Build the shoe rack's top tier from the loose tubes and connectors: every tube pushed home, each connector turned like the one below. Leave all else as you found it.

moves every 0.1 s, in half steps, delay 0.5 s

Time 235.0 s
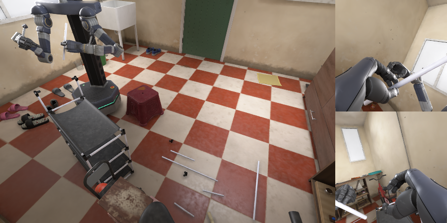C542 R277608531592534482503447415032t515523625i523570625m506570625r490540566l479539559e222666610 L319609541412517545547550573007t515467625i525446626m507445625r490457556l478459551e390645607

R475482507497502484500 L404504458504496505500e439506450
R479484507498502486500 L417504464504496505500e439510459
R489490505 L453502481
R497496503 L487500495
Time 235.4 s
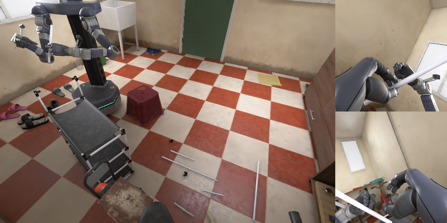C542 R273604532596521480495446416032t515523625i523570625m506570625r490540566l479539559e222668613 L298610531411512544544549575007t515467625i525446626m507445625r490457556l478459551e382646596

hold
hold
hold
R529500496
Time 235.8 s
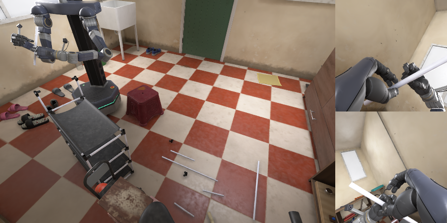C542 R268600533597510479487446417032t515523625i523570625m506570625r490540566l479539559e223669616 L279611523410507544541548577007t515467625i525446626m507445625r490457556l478459551e371647585

R553500492
R549502492
R533502495
R514500498
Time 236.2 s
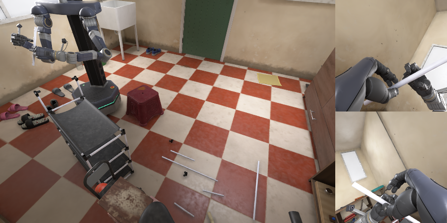C542 R268600533597510479487446417032t515523625i523570625m506570625r490540566l479539559e223669616 L279611522410507543541549577007t515467625i525446626m507445625r490457556l478459551e369647585

hold
hold
hold
hold
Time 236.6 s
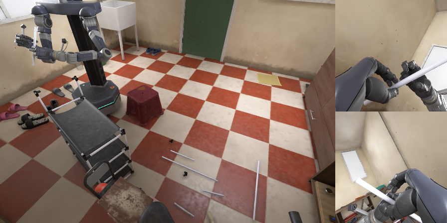C542 R277600531597510479488446417032t515523625i523570625m506570625r490540566l479539559e224669614 L279611522410507543541549577007t515467625i525446626m507445625r490457556l478459551e369647585

Rt500506499i500496500m500495500
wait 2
Rt500504500i500496500m500495500
Rm500495500
Ri500496500
Rt500503500i500496500m500495500
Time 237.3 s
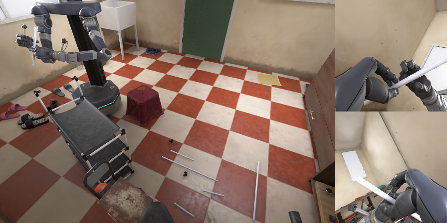C542 R278600531597510479487446417030t515524625i523569625m506569625r490540566l479539559e225669614 L279611522410507543541549577007t515467625i525446626m507445625r490457556l478459551e369647585

Rt500504500i500496500m500495500
Ri500496500m500495500
Rt500502500i500496500
Rt500501500m500499500
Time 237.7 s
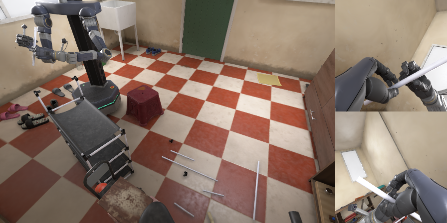C542 R278600531597510479487446417018t515530624i523564625m506563625r490540566l479539559e225669614 L279611522410507543541549577007t515467625i525446626m507445625r490457556l478459551e369647585

Rt501514495i499495498m500493496r500500499l500500499
Rt503527489i498490495m499488493r500500497l500500497
Rt504532486i498488494m499485492l501500497
Rt503529487m499486493r500500497
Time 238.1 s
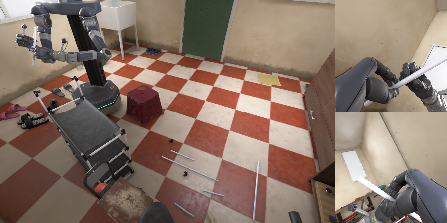C542 R278600531597510479487446417011t515533624i523559625m506558626r490540566l479539559e225669614 L279611522410507543541548577007t515467625i525446626m507445625r490457556l478459551e369647585

Rt503529487i498487495m498485493r500500497l501501498
Rt503528487i498488495l501500498
Rt503526489m498486493r500500497l500500498
R501500502t503525490i498489496m502487493r500500497l500500498
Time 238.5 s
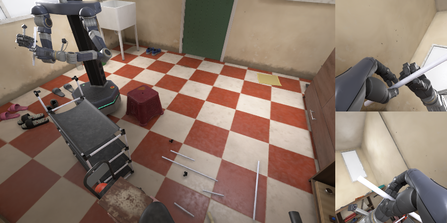C542 R278600531597510479487446417007t515535624i523557625m507556625r490540565l479539558e225669614 L279611522410507543541548577007t515467625i525446626m507445625r490457556l478459551e369647585

Rt503524490l500500498
Rt502523490i498490496r500501497l500501498
Rt501522491i498491496m498489494l500501498
Rt501520492
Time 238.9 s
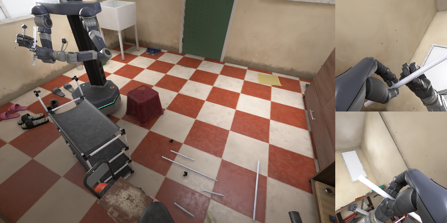C542 R278600531597510479487446417006t515536624i523557624m504556625r490540561l479540555e225669614 L279611522410507543541548577007t515468625i525446626m507445625r490457556l478459551e369647585

Ri499492497m498489495r499501499l500501499
Ri499491497
Rt502522491m500488494r499501499l500501499
hold
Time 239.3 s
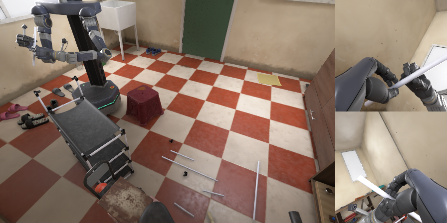C542 R278600531597510479487446417006t516535624i523557625m507556625r491541558l479540553e225669614 L279611522410507543541548577007t516468625i525446626m507445625r490457556l478459551e369647585

hold
Rt501521492r500501500 Lt501493498i499505498m500502499
Lt500501500i500501500m500501500
Lt500501500i500498500m500498500
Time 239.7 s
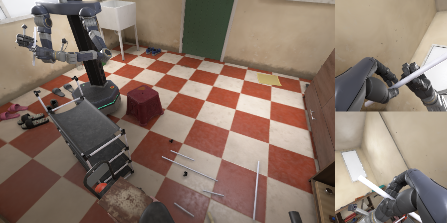C542 R278600531597510479487446417006t515536624i523558625m506557625r490542556l478541551e225669614 L279611522410507543541548577007t516468625i525446626m507445625r490457556l478459551e369647585

Rt501520492m499489494 Lt500502500i500497500m500497500
Lt500503500i500493501m500495500
Lt500507499i499489499m500492500r500501502l500501502
Lt500510499i499484500m500487500r500503503l500501504
Lt500505499i499488499r500502506l500501503
Li500494499r500501504l501501505
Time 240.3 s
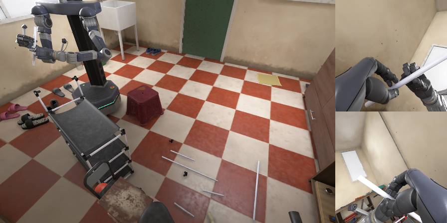C542 R278600531597510479487446417006t515535624i523557625m507556625r490543556l478542551e225669614 L279611522410507543541548577009t515469625i525446627m507445626r490457556l478459551e369647585

Lt500499500i500500499r500500503
Lt500499500r500500502l501501504
Lr500500502
Lr500500502
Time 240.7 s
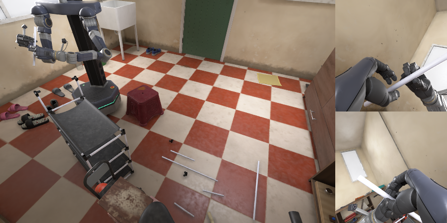C542 R278600531597510479487446417006t515535624i523557625m507557625r490543556l478542551e225669614 L279611522410507543541549577025t515475625i524435626m507436625r490458557l478459553e369647585

Lr500500502l500500501
Lr500500502
Lr500500502
hold
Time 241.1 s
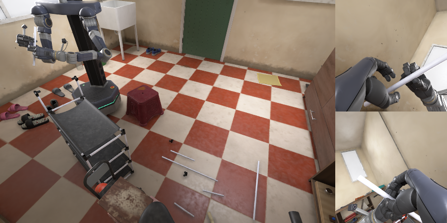C542 R278600531597510479487446417006t515535624i523557625m507557625r490543556l478542551e225669614 L279611522410507543541549577033t515477624i524429625m507430625r490460562l479461558e369647585

L506498499
L519496494
L537496484
L556494474
L553494477
L528496488
hold
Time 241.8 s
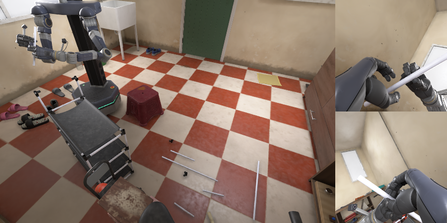C542 R278600531597510479487446417006t515535624i523557625m507557625r490543556l478542551e225669614 L279611522410507543541548577032t515477624i524430625m507430625r490460566l479461559e370647585

L497498503
hold
hold
R509514492497500512500 L525502537505486502500t500496500i500504500m500505500e529528553
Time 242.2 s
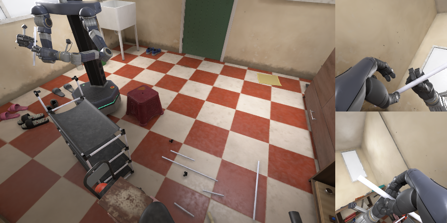C542 R278600531597510479487446417006t515535624i523557625m507557625r490543556l478542551e225669614 L290610518410507543541548577032t515477624i524430625m507430625r490460566l479461559e371645584

R519530479493498525500 L551504568511470504500t500488500i500512500m500512500e546556608
R527536476492498527500 L562514569513464505500i500512500m500512500e531566628
R525536476492500527500 L556530554513464505500t500498499i500502499m500502499e505560624
R524538475493500529500 L552544541511466506500t500493498i499504498m499504498r500500498l500500499e485556617
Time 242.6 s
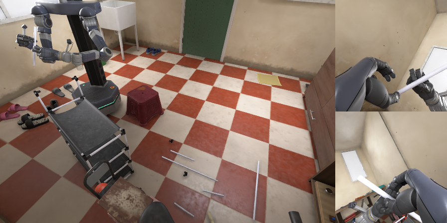C542 R278600531597510479487446417006t515535624i523557625m507557625r490543556l478542551e225669614 L290610517410507543541549577032t515477624i524430625m507430625r490460566l479461559e372644584

R524538475493498529500 L553550532511466506500t500501500i500501500m500501500r499500500l501500500
R522538475492498527500 L552556526513466505500t500496500i500504500m500504500
R522536475492500527500 L549556523513468505500t501494499i499505500m500504499r500499498l500500498
R518528481494500522500 L538544517509476505500t501492498i499505499m500504498r500500497l500500497
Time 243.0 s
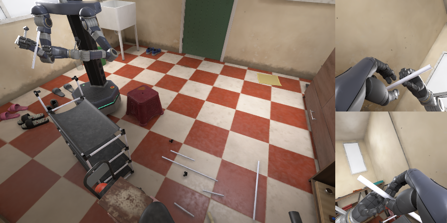C542 R282606527595523479496442419006t515535624i523557625m507557625r490543556l478542551e224667611 L299612527403503526524544586014t515468624i524439626m507439626r490460566l479461559e378654603

R512518488496500515500 L527532512505482502500t500502500i500499500m500500501r500500501l500500501e423524539
R509514492497500512500 L522526510504486500500t499500500i500499500m500500501r500500501l500500501e410522523
R509514492497500512500 L522520510503486501500t499504502i501497501m500497502r500500503l500500502e369520499
R511516489497500512500 L524526511505484502500t500499500i500501500m500500499r500500501e326508474
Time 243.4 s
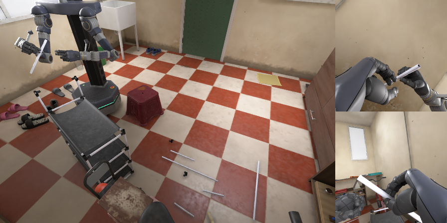C542 R287615521588541478510438422006t516535624i523557625m507557625r490543556l478542551e223665606 L310623533400496499498536593010t515466624i524441625m506442625r490460565l479461559e370666628

R515522485496498517500 L529536512510480502500t501495499i500503500m500502499r500500498l501500498e325490468
R519528483495498519500 L528544514512476503500t500501500i500499500m500499500r500500501l501500501e368476482
R522530480492500523500 L532546513511472504500t500502501r500500501e408474503
R525534478492500527500 L531550511511468504500m500498501e431474516
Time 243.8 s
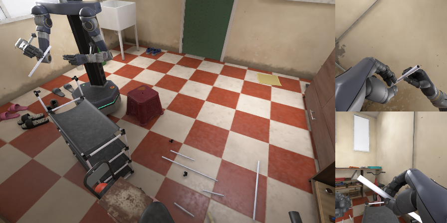C542 R290621517582552476519437425006t516535624i523557625m507557625r490543556l478542551e223663603 L317631535402493483482530594004t516463623i523443625m506444625r490460565l479461559e350673639

R527536476493500529500 L528548503513466505500e444474526
R527538476492500527500 L521544498513466505500e454476530
R525538476492498527500 L515540494513466505500e453472527
R527538477493498529500 L511538491513464505500
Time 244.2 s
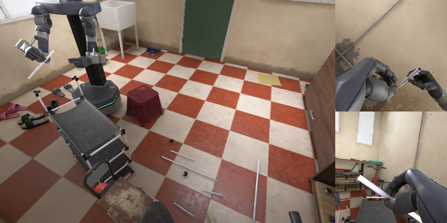C542 R293627514575561476527437427006t516535624i523557625m507557625r490543556l478542551e224661600 L324638536406492467466524591001t516460623i523445625m506444624r490460564l479461558e314671633

R527538476493500529500 L511536489513464505500
R527538476492500527500 L511538489513466505500
R527538476492498527500 L511538489513466505500e457464507
R527538477492498527500 L511536489513464505500e466468512
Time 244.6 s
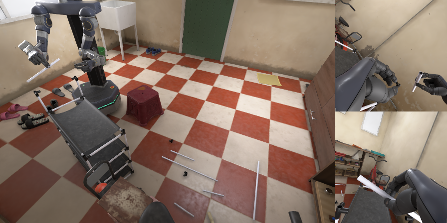C542 R298634509563572473539440430006t516535624i523557625m507557625r490543556l478542551e225658595 L330648537416493446446515583007t515464624i524442625m506442625r490460566l479461560e300665638

R519526483493500520500 L508524492508474503500
L501510497503490503500
hold
hold
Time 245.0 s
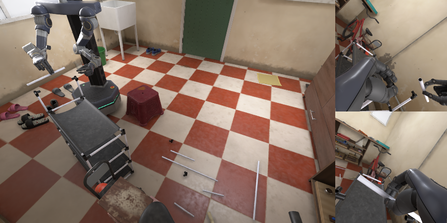C542 R303643503547583469552446434006t516535624i523557625m507557625r490543556l478542551e227654590 L333656534433496425425504566007t515464624i524442625m506442625r490460566l479461560e288657640

R502514504 L493498488
R502528504500498500500 L487498475501500497500
R502534506500496500500 L488498477
R500532504500496500500 L491498484500500500500
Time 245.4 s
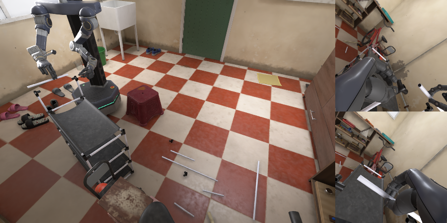C542 R307650498533588465561452437006t516535624i523557625m507557625r490543556l478542551e230650587 L336663531451500413413497549007t515464624i524442625m506442625r490460566l479461560e283652642

R501534506500496500500i499492497m498488494 L491498489
R502530506e492506506 L492498491e511510504
R502518504e494502502 Le511510506
L497498499
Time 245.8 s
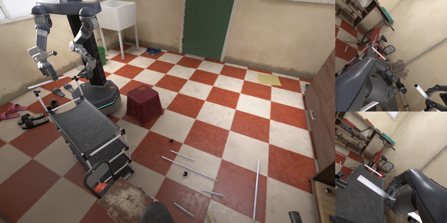C542 R307653499533588465561452437006t516535624i523557625m507557625r490543556l478542551e230652588 L334663529451500413413497549007t515464624i524442625m506442625r490460566l479461560e284653641

hold
hold
L501500502
hold
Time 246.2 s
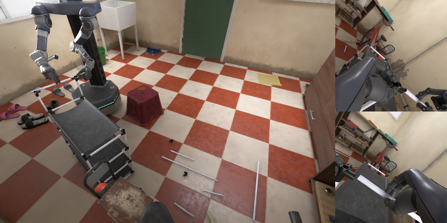C542 R308661500534588466563452439006t515535624i524557625m506556625r490543556l478542551e229654590 L332663525451501413413497549007t515464624i524442625m506442625r490460566l479461560e285654640

R500498500
hold
hold
R501498502
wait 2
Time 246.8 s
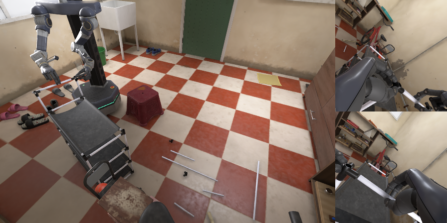C542 R308662500534588466563452439006t515535624i524557625m506556625r490543556l478542551e229654590 L332663524451501413413497549007t515464624i524442625m506442625r490460566l479461560e285654641

R501498502498498501500
R502498504498496501500
R500498504499496503500
hold
R501498502
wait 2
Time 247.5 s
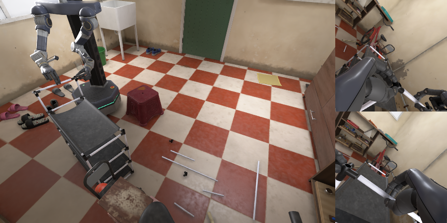C542 R308662499534588466563452439006t515535624i524557625m506556625r490543556l478542551e229654590 L332663524451501413413497549007t515464624i524442625m506442625r490460566l479461560e285654641

hold
R502498504
R502496506
R502498506
R502498506
R504498505
R505498507
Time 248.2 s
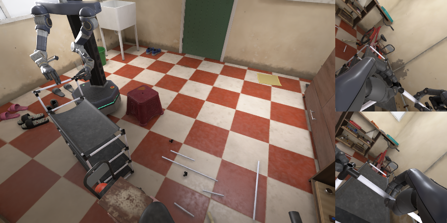C542 R308662500534588466565452441006t515535624i524557625m506556625r490543556l478542551e229653590 L332663524451501413413497549007t515464624i524442625m506442625r490460566l479461560e285654641

R505498507
R505500507
R506500508
R506498508
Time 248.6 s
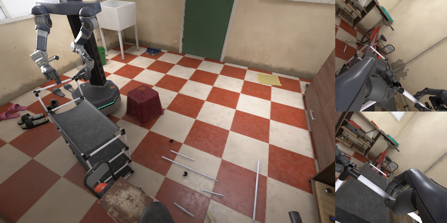C542 R308661500534588466565452441006t515535624i524557625m506556625r490543556l478542551e229654590 L332663524451501413413497549007t515464624i524442625m506442625r490460566l479461560e285654641

R508498508500498500500
Li500501501m500499501
hold
Lt500501500m500499501
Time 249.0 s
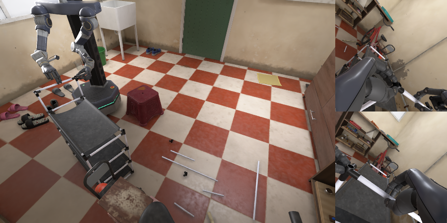C542 R309661501533588466565452441006t515535624i524557625m506557625r490543556l478542551e229654590 L332663525451501413413497549007t515464624i524442625m506443625r490460566l479461560e285654641

hold
R504500505
Li500500499
R505502502
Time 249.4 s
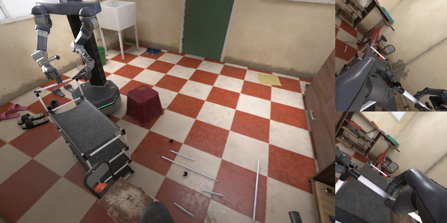C542 R310661501533588466565452441006t515535624i524557625m506557625r490543556l478542551e229654591 L333663525451501413413497549007t515464624i524442625m506443625r490460566l479461560e285654641

R505504502
hold
R502502506 Li500501500
hold
R502498506
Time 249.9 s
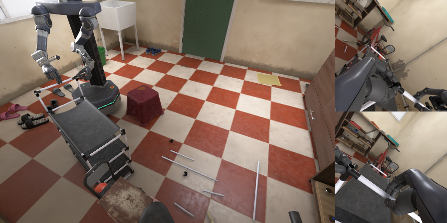C542 R310661501534588466565452441006t515535624i524557625m506556625r490543556l478542551e229654591 L333663525451501413413497549007t515465624i524442626m506442625r490460566l479461560e285654641

Rt502521492i498491496 Lm501499501
R502494506
hold
hold
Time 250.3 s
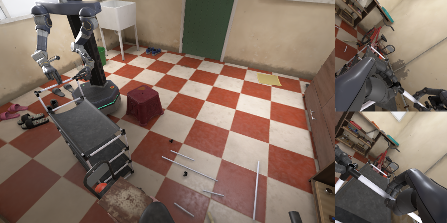C542 R310662501534588466565452441006t515535624i524557625m506556625r490543556l478542551e229654591 L333663525451501413413497549008t515465624i524442625m506442625r490460566l479461560e285654641

Rt503522491i498490496m499487493
Li499500499
Lm500499500
Rt503523490
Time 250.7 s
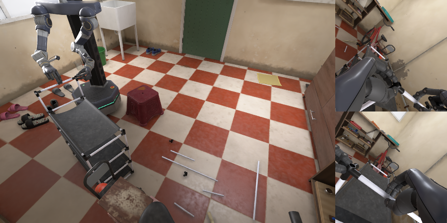C542 R310662501534588466565452441006t515535624i523557624m506556625r490543556l478542551e229654591 L333664525451501413413497549007t515465624i524442625m506442625r490460566l479461560e285654641

R505496502504500505500t503524490
R506496499515500515500i499489496 Lt500499500i500499500m500501500
R506496499523498523500 Lt500495499i500501500m500503499r500500499l500500499
R506496498524498525500 Lt501491497i499503499m500505498r500500497l500500497
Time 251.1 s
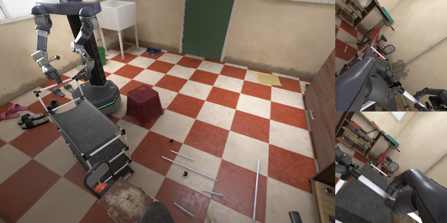C542 R310662501534588466565452441006t515535624i523557624m505556625r490543556l478542551e229654591 L333664525451501413413497549008t515465624i524442625m507442626r490460566l479461560e285654641

R506496498524500525500 Lt501491497
R508496499525500524500 Lr500500497l501500497
R508496499526500526500 Lt500498500i500501500m500502500r500500497l501499497
R508498499524498527500
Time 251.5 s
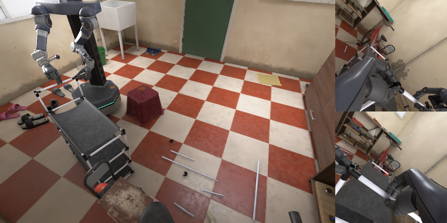C542 R310662501529591471568459439006t514535624i523557624m504556625r490543556l478542551e230651588 L332663525451501413413497549008t515465624i523441625m506441625r490460566l479461560e285654641

R508498499524498525500t503523491i498490496 Lr500500497l500500498
R506498499524500525500 Ll500500498
R505496502519500520500 Lt500501500i500499500m500501499r500499498l500499498
Lt500502500l500499499
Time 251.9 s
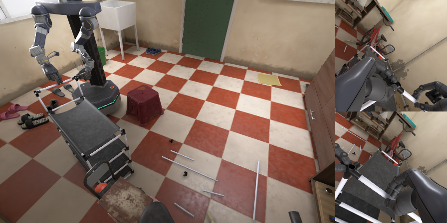C542 R310662501512599488573483434006t515535624i523557625m504556625r490543556l478542551e236640579 L332663525451501413413497549000t516459622i523443624m507444624r490460563l479461557e285654641

Lt500503501i501498501m499500500r500499500l500500501
Lr500500502
Lt500501500l500501502
hold
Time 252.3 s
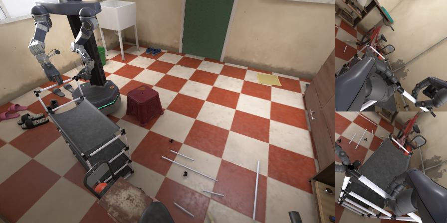C542 R310662500492599507574510434006t515535624i523557625m504556625r490543556l478542551e247624573 L332663525451501413413497549000t516458623i523444624m507444625r490460560l479460554e285654641

Lt500502500
R504498505
R505498507 Lt500501501
R506498508t502522491 Lt500499500i499501499
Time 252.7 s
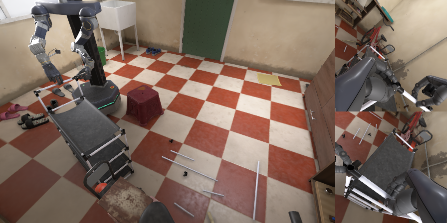C542 R310662501488599511574516434006t515535624i523557625m504556625r490543556l478542551e251619572 L332663525451501413413497549002t516460623i524442625m506444624r490459560l478460554e285654641

R506498508 Lt500498500m500501500r500499499
R508498508 L495498498l501499499
Lt500499500
hold
hold
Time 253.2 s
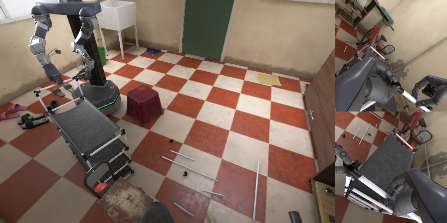C542 R311662501488599510574516434006t514535624i523557625m504556625r490543556l478542551e251619572 L333663525451501413413497549003t515461623i524442625m506444624r490459561l478460555e285654641

hold
R506498508t504528487i498487494m501485491 L492498497
R508498509t504530486i498486494m501484491 L491498495t500501500m501500500
R509500511t504531486i498485494m500483491 L489498494
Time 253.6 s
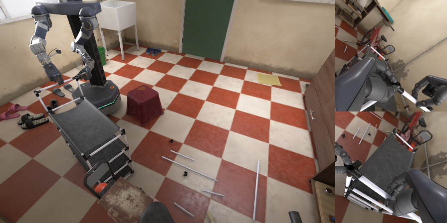C542 R311662501488599510573516434006t514535624i523557625m504556625r490543556l478542551e251620572 L333663525451501413413497549002t515460623i523443624m506444624r490458560l479459554e285654641

R512498512m499484492 L487498495l500500501
R513498514 L486498493t500498499m500501500
R513498514 L486498493t500497499i500501500m500502500r499500499l500500499
R513498514 L485498491
hold
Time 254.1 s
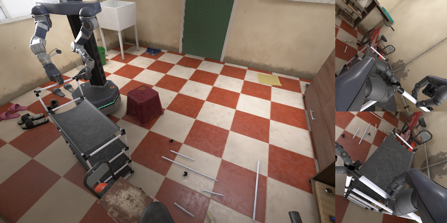C542 R311662501488599510573516434006t514535624i523557624m507556625r490543556l478542551e251620572 L333663524451501413413497549002t515460623i523443624m506444624r490458560l479459554e285654641

L484498494
Rt505532485i497487494m496486492
hold
hold
